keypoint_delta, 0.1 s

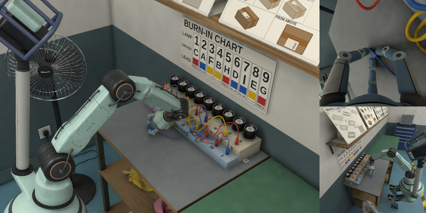R -39 1143 1457, -52 75 42, 58 67 -47, 19, tips 0 -18 147, 15 8 146, -16 8 146. Base. Camera 1161, 0 57 82, 100 0 0

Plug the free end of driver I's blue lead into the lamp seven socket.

R499503500498498502503504498t500500499i500501501m500501500 B500500500
